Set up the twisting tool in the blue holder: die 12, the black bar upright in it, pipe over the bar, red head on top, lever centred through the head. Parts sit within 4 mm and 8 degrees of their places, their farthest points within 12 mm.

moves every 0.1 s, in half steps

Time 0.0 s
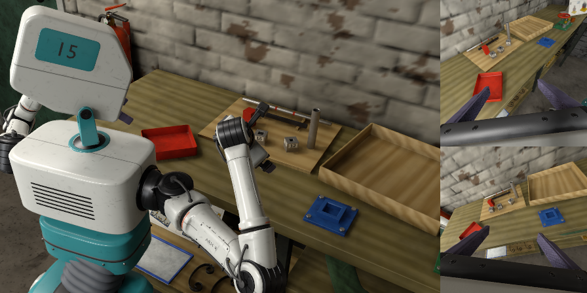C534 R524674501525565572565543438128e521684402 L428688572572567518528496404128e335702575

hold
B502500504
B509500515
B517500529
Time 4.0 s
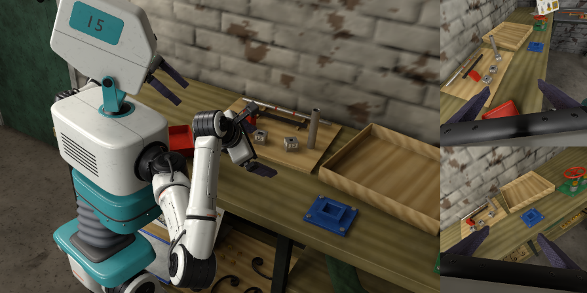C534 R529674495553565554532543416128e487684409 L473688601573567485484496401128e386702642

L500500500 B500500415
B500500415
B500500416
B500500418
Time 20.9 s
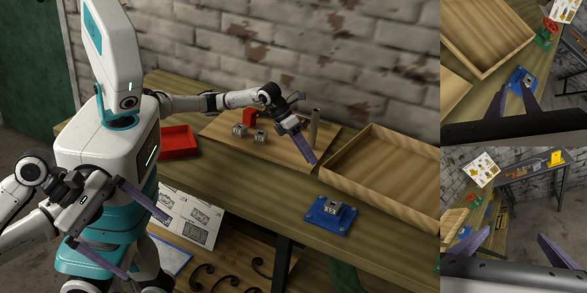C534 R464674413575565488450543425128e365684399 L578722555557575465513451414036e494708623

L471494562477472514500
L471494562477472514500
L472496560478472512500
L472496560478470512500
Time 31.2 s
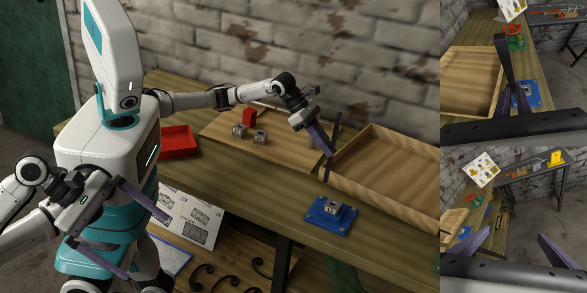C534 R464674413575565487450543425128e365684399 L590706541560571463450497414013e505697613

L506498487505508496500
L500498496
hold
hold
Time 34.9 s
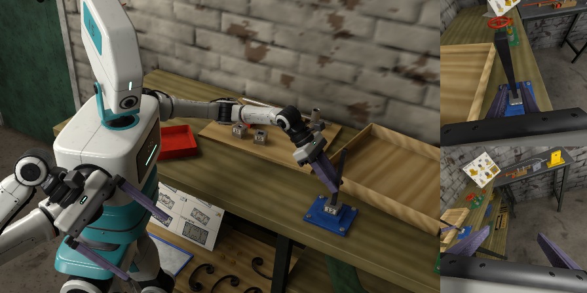C534 R464674413575565487450543425128e365684399 L594726525560571462447500415031e508705603

L476492516
L458484533
L448476550500498500522
L447468569
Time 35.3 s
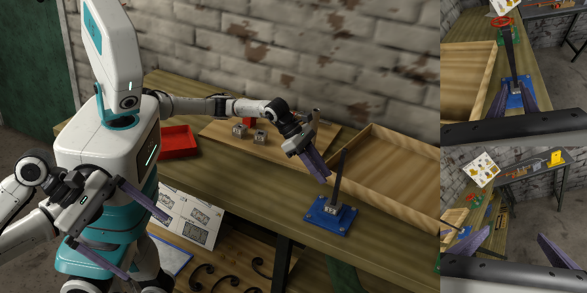C534 R464674413575565488450543425128e365684399 L584721533561570463448500415031e503705612

L453464579
L458458589500500500500
L465454596
L470456600
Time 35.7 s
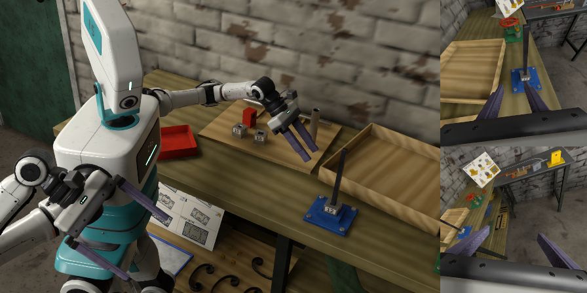C534 R464674413575565488450543425128e365684399 L576712553561570463448500415053e493700628

L475462600500498500500
L482466600
L489470600
L498476600498498499500
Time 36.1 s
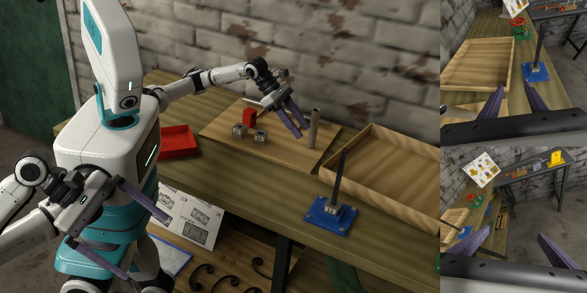C534 R464674413575565488450543425128e365684399 L572705575562570463449500414053e479694640

L507482601
L516488602
L523494602
L530500602500498500500
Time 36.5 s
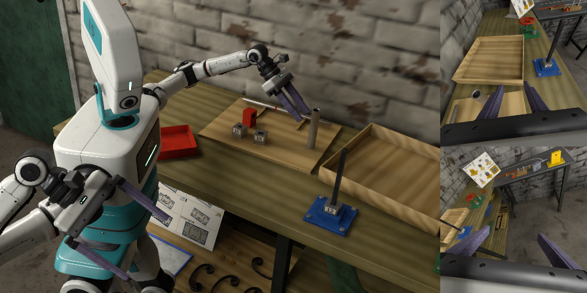C534 R464674413575565488450543425128e365684399 L576703598562569463449500414053e471689645

L535502602
L538506602501498498500
L539508593501498498500
L530506569
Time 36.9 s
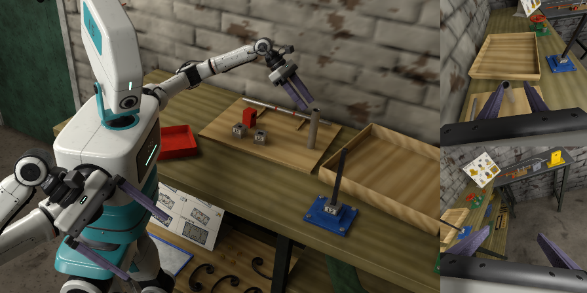C534 R464674413575565488450543425128e365684399 L584704618563568463450499413053e473690644

L520504543
L508500521501498498500
L503500507
hold
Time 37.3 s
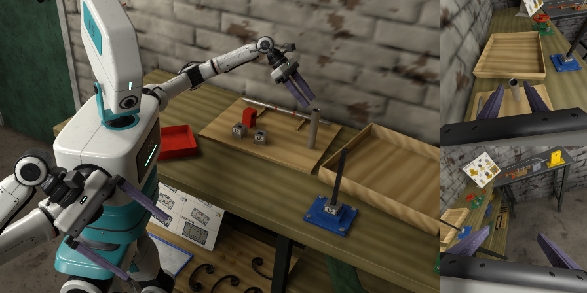C534 R464674413575565487450543425128e365684399 L586704623564568464451500413053e475691643

hold
L505510496
L511522493
L518536490
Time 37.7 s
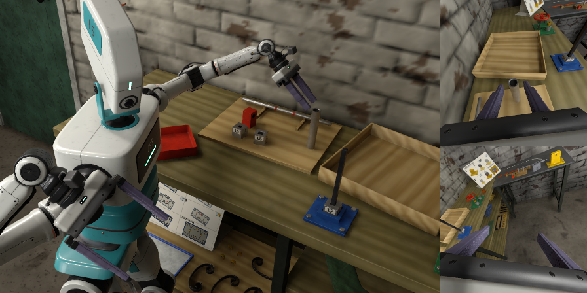C534 R464674413575565487450543425128e365684399 L587707621564568464451500413053e475691642

L524546489
L525550487
L523548486
L519538488
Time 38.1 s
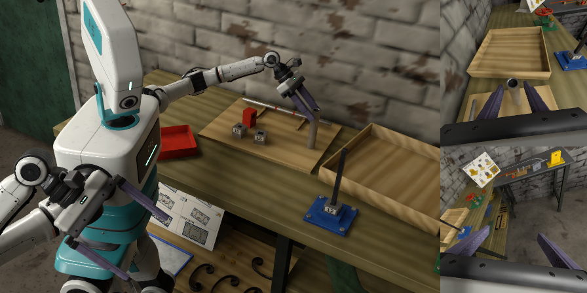C534 R464674413575565487450543425128e365684399 L593718619564568464451500413053e478695640

L515530491
L510520495
L507510497
L503504499
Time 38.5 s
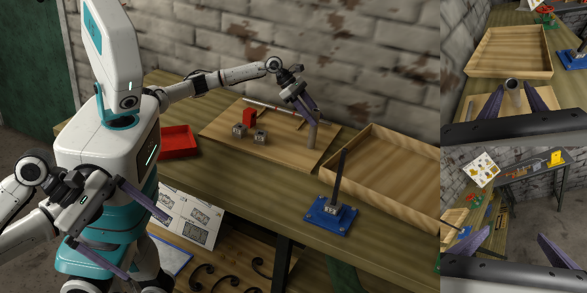C534 R464674413575565487450543425128e365684399 L595722618564568464451500413053e479697639

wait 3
L500500500500500500460
L500500500500500500460
L500500500500500500460
hold
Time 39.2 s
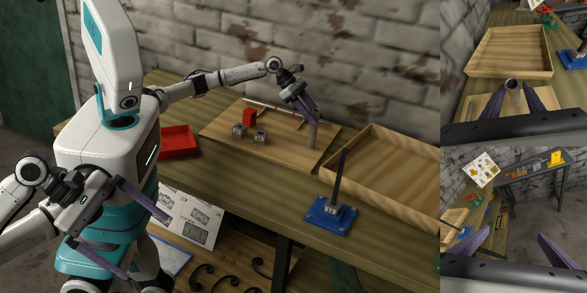C534 R464674413575565487450543425128e365684399 L595722618564568464451500413037e479697639

L500500500500500500460
L500500500500500500470
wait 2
L500494500
L498486499
L500468500
